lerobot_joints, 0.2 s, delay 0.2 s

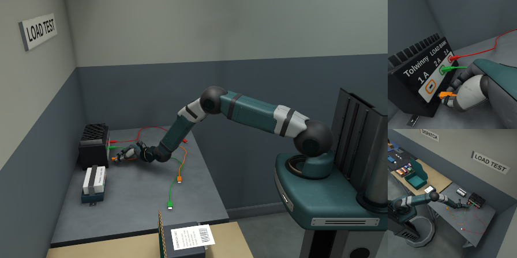R joints 27 72 74 -38 76, 775 -329 26, 90 19 -38, 20 -98 -1, 2, tips 16 35 124, 16 58 126, 7 45 65. Torso joints 663. Base. Camera 425 793 705, 0 -90 -43, -100 0 0
{"j1.pos": 27.3, "j2.pos": 71.8, "j3.pos": 74.3, "j4.pos": -37.9, "j5.pos": 76.5, "grip.pos": 2, "thumb_x.pos": 15.6, "thumb_y.pos": 34.6, "thumb_z.pos": 124.3, "index_x.pos": 15.7, "index_y.pos": 58.4, "index_z.pos": 125.9, "middle_x.pos": 6.8, "middle_y.pos": 44.5, "middle_z.pos": 64.5, "t1.pos": 663.4, "forward.pos": 0.0, "left.pos": 0.0, "turn_left.pos": 0.0}

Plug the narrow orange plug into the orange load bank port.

{"j1.pos": 27.6, "j2.pos": 65.8, "j3.pos": 74.5, "j4.pos": -22.9, "j5.pos": 71.0, "grip.pos": 0, "thumb_x.pos": 16.4, "thumb_y.pos": 40.6, "thumb_z.pos": 122.6, "index_x.pos": 16.7, "index_y.pos": 52.7, "index_z.pos": 124.2, "middle_x.pos": 6.8, "middle_y.pos": 43.5, "middle_z.pos": 67.5, "t1.pos": 663.4, "forward.pos": -0.1, "left.pos": 0.0, "turn_left.pos": 0.0}
